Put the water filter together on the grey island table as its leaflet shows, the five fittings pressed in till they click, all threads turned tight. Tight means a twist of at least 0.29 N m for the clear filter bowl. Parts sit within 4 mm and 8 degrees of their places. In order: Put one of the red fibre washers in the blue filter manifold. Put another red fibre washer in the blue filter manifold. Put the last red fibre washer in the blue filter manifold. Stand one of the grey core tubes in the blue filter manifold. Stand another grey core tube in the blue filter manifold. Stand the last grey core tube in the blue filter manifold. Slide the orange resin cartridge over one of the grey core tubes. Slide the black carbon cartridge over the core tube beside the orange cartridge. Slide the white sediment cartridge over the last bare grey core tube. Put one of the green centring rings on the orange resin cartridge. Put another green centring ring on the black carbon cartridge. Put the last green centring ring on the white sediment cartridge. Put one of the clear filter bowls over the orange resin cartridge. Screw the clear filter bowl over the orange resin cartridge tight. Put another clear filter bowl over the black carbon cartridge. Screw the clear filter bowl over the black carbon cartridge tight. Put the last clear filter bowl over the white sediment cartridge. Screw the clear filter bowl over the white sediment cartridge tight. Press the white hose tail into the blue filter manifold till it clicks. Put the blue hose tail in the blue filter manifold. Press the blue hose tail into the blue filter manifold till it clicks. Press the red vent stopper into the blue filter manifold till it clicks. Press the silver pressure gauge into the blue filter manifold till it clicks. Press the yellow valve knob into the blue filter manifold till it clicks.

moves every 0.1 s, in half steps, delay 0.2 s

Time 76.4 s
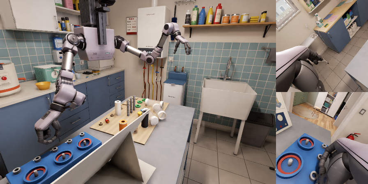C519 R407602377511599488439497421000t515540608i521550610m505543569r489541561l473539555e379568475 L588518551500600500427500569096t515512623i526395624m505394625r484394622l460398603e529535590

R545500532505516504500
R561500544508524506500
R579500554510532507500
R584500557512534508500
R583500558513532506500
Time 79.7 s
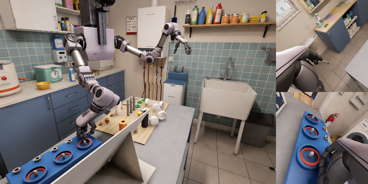C519 R437610398500600500412500452000t515540608i521550609m505543569r489541561l473539555e416559480 L588518551500600500427500569096t515512623i526395624m505394625r484394622l460398603e529535589

R501502494
R502500492
R500498491
R499500493
R500500496
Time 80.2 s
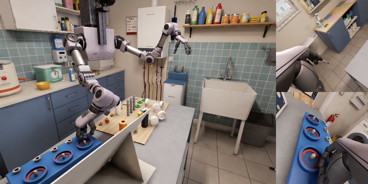C519 R437610396500600500412500452000t515540608i521550609m505543569r489541561l473539555e416557478 L588518551500600500427500569096t515512623i526395624m505394625r484394622l460398603e529535589

R502500496
hold
hold
hold
R500496500
R500492500
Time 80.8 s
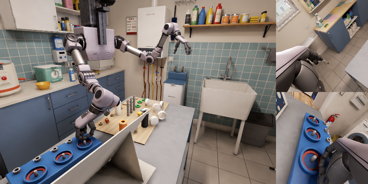C519 R437610395500600500412500452000t515540608i521550609m505543569r489541561l473539555e417556477 L588518551500600500427500569096t515512623i526395624m505394625r484394622l460398603e529535589

R498484499
R498478499
R500472500
R500474500
R500482500
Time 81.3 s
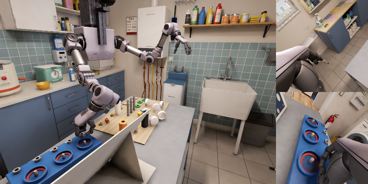C519 R437607395500600500412500452000t515540608i521550609m505543569r489541561l473539555e416556477 L588518551500600500427500569096t515512623i526395624m505394625r484394622l460398603e529535589

R500488500500498500500
hold
hold
hold
R500496500
R500490500
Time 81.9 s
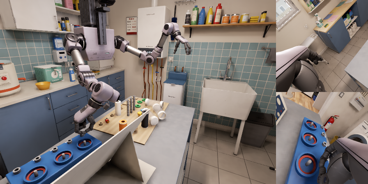C519 R437603395500600500413500451000t515540608i521550609m505543569r489541561l473539555e416557477 L588518551500600500427500569096t515512623i526395624m505394625r484394622l460398603e529535589

R500484500
R500480500
R500480500
R500484500
R500490500
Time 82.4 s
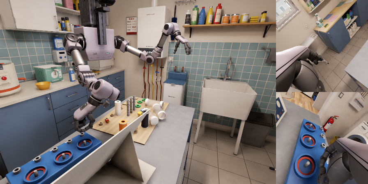C519 R437599395500600500413500451000t515540608i521550609m505543569r489541561l473539555e416557477 L588518551500600500427500569096t515512623i526395624m505394625r484394622l460398603e529535589

hold
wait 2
Rt500501500i500500501
Rt500494507i501511511m500499511
Rt498477516i502532518m500507534r500500501l500499500
Rt500456515i504548513m500543553r500499503l500499502
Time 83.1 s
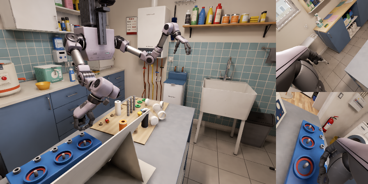C519 R437598395500600500413500451000t515540609i521551611m505543569r489541561l473539555e416556477 L588518551500600500427500569096t515512623i526395624m505394625r484394622l460398603e529535589

Rt501458508i504543502m500557543r500499505l500499504
Rt502472500
Rt501487498m500524503
Rt500494498m500513500
Ri500500501
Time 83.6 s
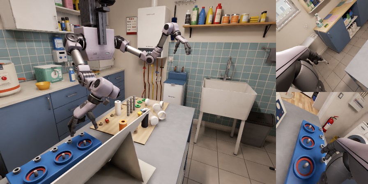C519 R437598395500600500413500451094t515492624i526605624m505596625r489540566l473538559e416556477 L588518551500600500427500569096t515512623i526395624m505394625r484394622l460398603e529535589

hold
R500496500t500506502i499491502m500495500
R500488500t500510502i499488501m500490500
R500472500t500512501i499490500m500488500
R503452499500498500500t500510500m500489500
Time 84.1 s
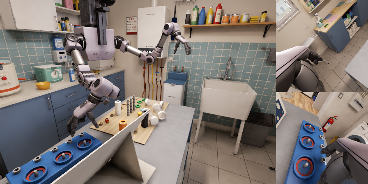C519 R437597395500600500413500451095t515491624i525599626m505603625r489540566l473538559e416556477 L588518551500600500427500569096t515512623i526395624m505394625r484394622l460398603e529535589

R511440501500494500500t500509499i500495499m500490500
R521442503500488500500t500509500i499493500m500489500
R533454504500480500500t500510500i499490500m500489500
R541472506500474500500t500511500i499490500m500489500
R546488506500472500500t500510500i499489500m500489500
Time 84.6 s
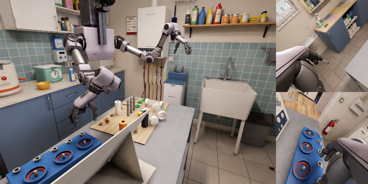C519 R440584395500600500416500446064t515507625i524587626m505585625r489540566l473538559e418555476 L588518551500600500427500569096t515512623i526395624m505394625r484394622l460398603e529535589

R546496506500472500500t500510500i499489500m500489500
R536498503500478500500t500509500i499489500m500495500
R525500503500484500500t500509500i499494500m500495500
R513500501t500503500i500495500m500496500
Ri500499500m500499500
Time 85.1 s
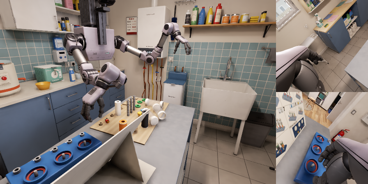C519 R451581397500600500430500428033t515522625i523570626m505570625r489540566l473538559e422554479 L588518551500600500427500569096t515512623i526395624m505394625r484394622l460398603e529535589

Rt500504499i500495499m500497499
Rt500501500i500499500m500499500
Rt500502500i500498500
Ri500501500 B498499502
R500500500500498500500 B493496510
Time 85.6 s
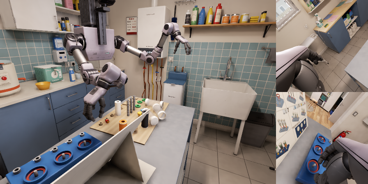C519 R452581397500600500432500427025t515527624i522566625m505566625r489540566l473538559e423554480 L588518551500600500427500569096t515512623i526395624m505394625r484394622l460398603e529535589

B485491521
B476486533
B468481545
B461476555
B455471563
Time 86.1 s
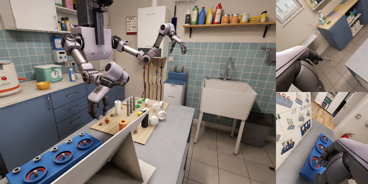C519 R456581402500600500438500422025t515527625i522566625m505567625r489540566l473538559e422554482 L581518566500600500423500563096t515512623i526395624m505394625r484394622l460398603e522535598

B450467570
B448466574
B445464579
B444463581
B444462581
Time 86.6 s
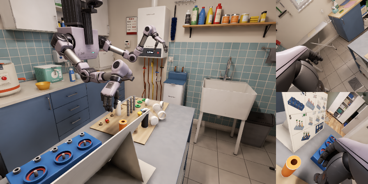C519 R468581423500600500459500409025t515527625i522566625m505567625r489540566l473538559e415554492 L548518612500600500409500542096t515512623i526395624m505394625r484394622l460398603e485535628

B446464578
B449466573
B453469568
B459474559
B464478551
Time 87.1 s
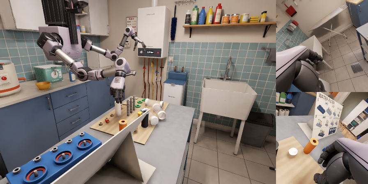C519 R474582450500600500486500401025t515527625i522566625m505567625r489540566l473538559e404554501 L498518654500600500401500515096t515512623i526395624m505394625r484394622l460398603e433535651

R502500501501500498500 B471483540
B480488528
B489493516
hold
hold
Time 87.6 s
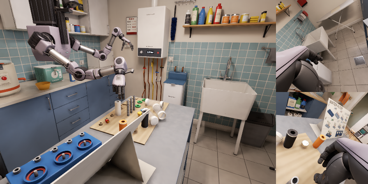C519 R475581465500600500502500400025t515527625i522566625m505567625r489540566l473538559e397554505 L467518670500600500400500500096t515512623i526395624m505394625r484394622l460398603e399535658

R500500500
hold
hold
hold
R503500503500496500500
R507500508500492500500
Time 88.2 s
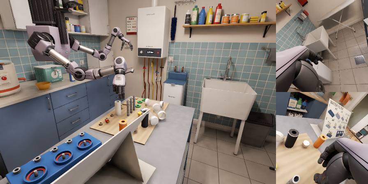C519 R475581465501600500502500400025t515527625i522566625m505567625r489540566l473538559e396554505 L467518670500600500400500500096t515512623i526395624m505394625r484394622l460398603e398535658

R517500517500484500500
R522502524500478500500
R526504530500472500500
R528508531500470500500
R524508524500474500500
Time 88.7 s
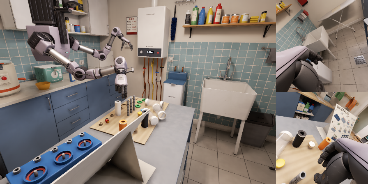C519 R478582469500600500515500401025t515527625i522566625m505567625r489540566l473538559e396554507 L467518670500600500400500500096t515512623i526395624m505394625r484394622l460398603e398535658

R518508519500482500500
R510506511499490497500
R505506504
R502504501500498500500
hold
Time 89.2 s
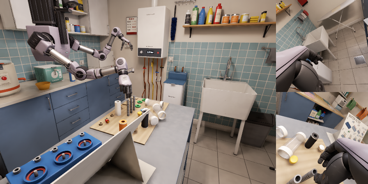C519 R483584474500600500532500405025t515527625i522566625m505567625r489540566l473538559e396554510 L467518670500600500400500500096t515512623i526395624m505394625r484394622l460398603e398535658

hold
hold
R498508499
R499516497
R499530497500502500500
R501538498
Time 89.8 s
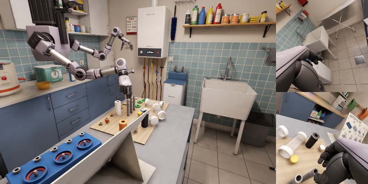C519 R483585474500600500533500405025t515527625i522566625m505567625r489540566l473538559e396554510 L467518670500600500400500500096t515512623i526395624m505394625r484394622l460398603e398535658

R500538500
R500530500t500502500i500499500m500498500
R500518500t500505500i500496500m500495500
R500510500t500505500m500495500
R500504500t500505500i500496500m500494500
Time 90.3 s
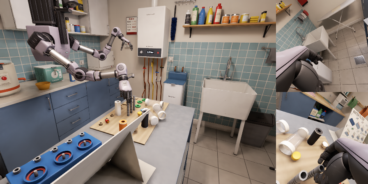C519 R483593474500600500532500405023t515528625i522566625m505566625r489540566l473538559e395556509 L467518670500600500400500499096t515512623i526395624m505394625r484394622l460398603e398535658

Rt500505500i500496500m500494500
Rt500505500i500496500m500494500
Rt500500499i500495500m500499499
Rt500506498i500498499m500497498
Rt501515495i500495498m500494497r500500498l500500498
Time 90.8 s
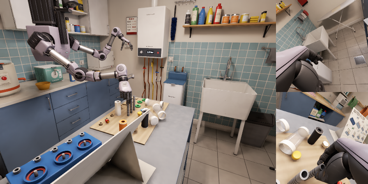C519 R483594474500600500532500405012t515533625i522561626m505559626r489540566l473538559e395556509 L467518670500600500400500500096t515512623i526395624m505394625r484394622l460398603e398535658

R500498500t501519495i500495498m500492497r500500497
R500488500t502516495i500494498l500500497
R500470500m500492496r500500497
R497444492i499492497r500500497l500500498
R490424480l500500498
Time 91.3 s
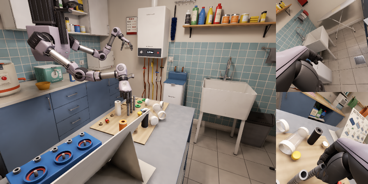C519 R483593474500600500532500405009t515535624i522560625m505559626r489540563l473538557e395556509 L467518670500600500400500500096t515512623i526395624m505394625r484394622l460398603e398535658

R476426456502504501500r500500497l500500498
R463442437t502515495l500501498
R451468416500506500500t502518493i499492497m500491496r500501497l500501498
R446488407500506500500t502515495i499493498m500492497l500501498
R443498403499506502500t502514495r500501498l500501498
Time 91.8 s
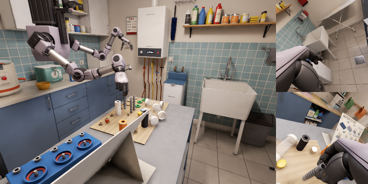C519 R477576464501600501530500405009t515535624i522560625m505558625r489540559l473538554e395556504 L467518670500600500400500500096t515512623i526395624m505394625r484394622l460398603e398535658

R443500403499506502500r500501499
R444500401499506502500r500501499l500501499
R444500401500506500500r500502499
R444500401500506500500
R443502401500506500500
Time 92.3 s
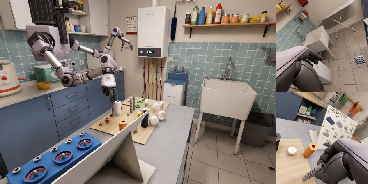C519 R462576438500600500525500403009t515535624i522560625m505558626r488542556l472540551e385561484 L467518670500600500400500500096t515512623i526395624m505394625r484394622l460398603e398535658

R444500401500506500500
R443500403500506500500
R443498401
R443500401500506500500
R445500404500506500500t501516495i499491497m500491496
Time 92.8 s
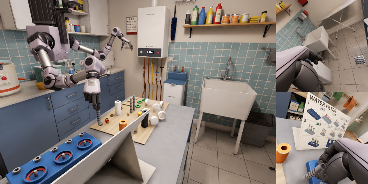C519 R447576412500600500520500402009t515535624i522560625m505558626r488543556l472540551e371559461 L467518670500600500400500500096t515512623i526395624m505394625r484394622l460398603e398535658

R443500403500506500500t502518493m500490495
R443500401498506499500t502520493i499489496m500489495
R444500401498506499500
R443500403500506500500
R443498403500506500500i499490496
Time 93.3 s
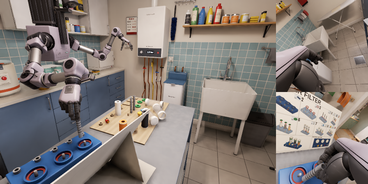C519 R432576386500600500514500401009t515535624i522560625m505558625r488543556l472540551e355549442 L467518670500600500400500500096t515512623i526395624m505394625r484394622l460398603e398535658

R444500401500506500500
R444500401498506499500
R446500407498506499500
R448500412
R461504431498504499500
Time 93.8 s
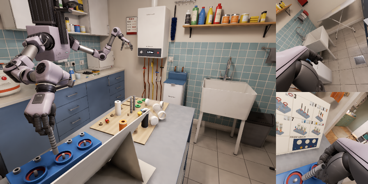C519 R417576360500600500509500400009t515535624i522560625m505558625r488543556l472540551e346537432 L467518670500600500400500500096t515512623i526395624m505394625r484394622l460398603e398535658

R475508453
R488512479
R496514494499500502500
R500512500t503517494i499492497m500491496
R502508501t502514496i499493498m500493497
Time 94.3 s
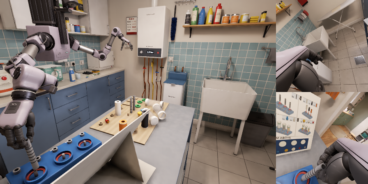C519 R409578347500600500507500400009t515535624i522560625m505558625r488543556l472540551e349533431 L467518670500600500400500499096t515512623i526395624m505394625r484394622l460398603e398535658

R500504500
hold
Rt502514495
hold
hold
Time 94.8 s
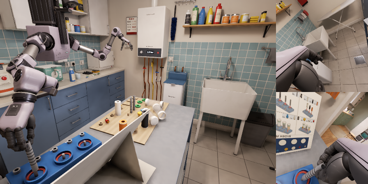C519 R410579347500600500507500400009t515535625i522560625m505558626r488543556l472540551e350534432 L467518670500600500400500500096t515512623i526395624m505394625r484394622l460398603e398535658

hold
R502504501497500503500
R502506501
R501508503
R500508500
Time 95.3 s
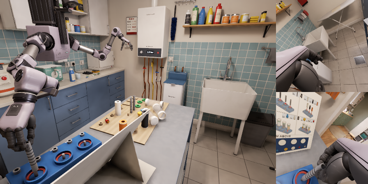C519 R410580347499600499507499400009t516535624i522560625m505558626r488543556l472540551e351535432 L467518670500600500400500500096t515512623i526395624m505394625r484394622l460398603e398535658

R500510500
R500500500t501515495m500492496
Rt501514495m500493496
hold
hold
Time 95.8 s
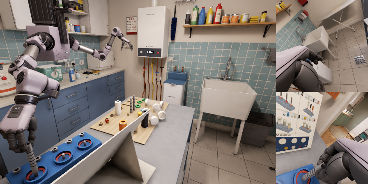C519 R410581347499600499507499400009t515535624i522560625m505558625r488543556l472540551e351536433 L467518670500600500400500499096t515512623i526395624m505394625r484394622l460398603e398535658

hold
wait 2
R500496500
R500494500
R500492500
R499492502
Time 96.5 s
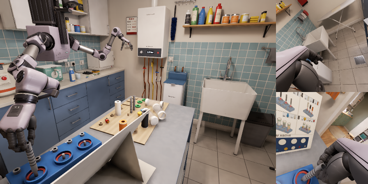C519 R410580347499600499507499400009t515535624i522560625m505558625r488543556l472540551e351535432 L467518670500600500400500499096t515512623i526395624m505394625r484394622l460398603e398535658

R500494500
hold
hold
hold
hold
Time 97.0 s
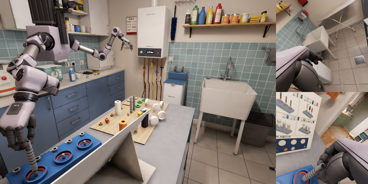C519 R410579347499600499507499400009t515535624i522560625m505558625r488543556l472540551e351535432 L467518670500600500400500499096t515512623i526395624m505394625r484394622l460398603e398535658

R499504502498500499500
R497508501
R497510501498500499500
R500508500
R500510500
R500510500
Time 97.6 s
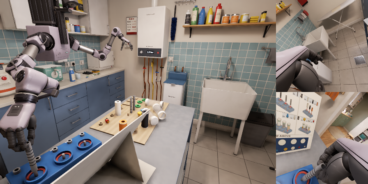C519 R410580347499600497507497400009t515535624i522560625m505558625r488543556l472540551e349535432 L467518670500600500400500500096t515512623i526395624m505394625r484394622l460398603e398535658

R500510500
R500512500
R500512500
R500510500
R500510500
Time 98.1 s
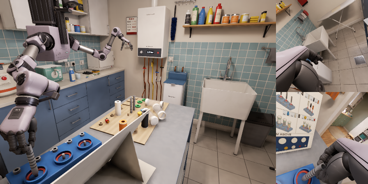C519 R410583347499600497507497400009t515535624i522560625m505558625r488543556l472540551e350537433 L467518670500600500400500499096t515512623i526395624m505394625r484394622l460398603e398535658

R500510500
R500510500
R500508500
R500508500
hold
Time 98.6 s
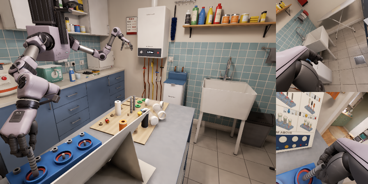C519 R410586347499600497507497400009t515535624i522560625m505558625r488543556l472540551e351538433 L467518670500600500400500499096t515512623i526395624m505394625r484394622l460398603e398535658

hold
Rt503514496i499492497m500493498
hold
R500502500
hold
Rt501511497i500494498m500495498
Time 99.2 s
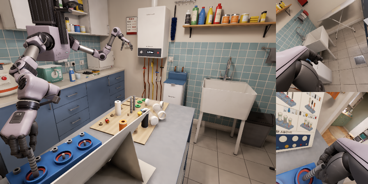C519 R410586347499600497507497400009t516535624i522560625m505558626r488543556l472540551e351538434 L467518670500600500400500500096t515512623i526395624m505394625r484394622l460398603e398535658

Rt500504499i500498499m500498499
Rt500499500i500501500m500501500
hold
Rt500499500i500501500m500501500
Ri500501500m500501500
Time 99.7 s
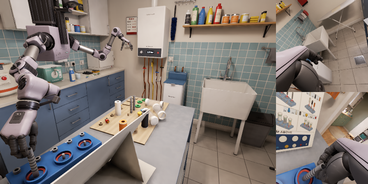C519 R410586347499600497507497400011t515534625i522561625m505559626r488543556l472540551e351538434 L467518670500600500400500500096t515512623i526395624m505394625r484394622l460398603e398535658

R500500500t500497500i500503500m500503500
Rt500495499i501506500m500508499r500499503l500499502
Rr500497506l501498505
Rt500498500i500502500m500503500r500497507l501498506
Rr500498506l500499505
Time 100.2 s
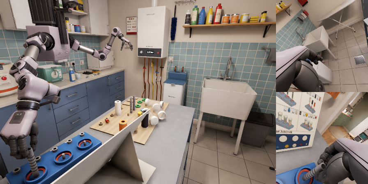C519 R410587347499600497507497400018t516530625i522564625m505562626r488543556l472540551e351538434 L467518670500600500400500499096t515512623i526395624m505394625r484394622l460398603e398535658

Ri500498500r500500504l500500504
R500498500r500500503
R500492500
R500482500
R500466500
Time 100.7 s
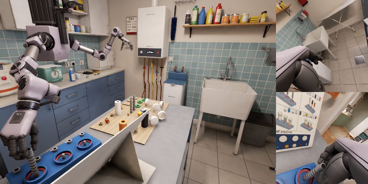C519 R410586347499600497507497400023t515528625i522566625m505566626r489540565l473538559e351538434 L467518670500600500400500500096t515512623i526395624m505394625r484394622l460398603e398535658

R501454503t500499500i500501501m500501500
R508456515500496500500
R519468535500492500500i500501500
R532486559500488500500
R542494577503484499500
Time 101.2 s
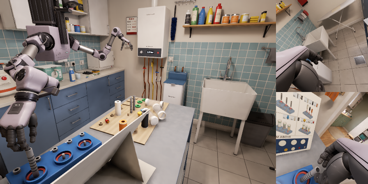C519 R410578349499600497508497400024t515528625i522566626m505566626r489540566l473538559e347534431 L467518670500600500400500500096t515512623i526395624m505394625r484394622l460398603e398535658

R548500586503480499500
R553500591502480501500
R555502596502480501500
R553500595503480499500
R552500592503478499500
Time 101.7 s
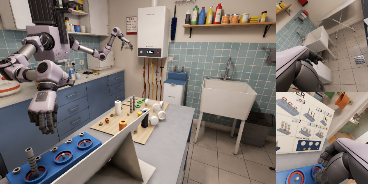C519 R421576368500600497522497403024t515527625i522566625m505566626r489540566l473538559e341534430 L467518670500600500400500500096t515512623i526395624m505394625r484394622l460398603e398535658

R555500596502478501500
R556502594502480501500
R556500594500480500500
R552500592500480500500
R552502592502480501500
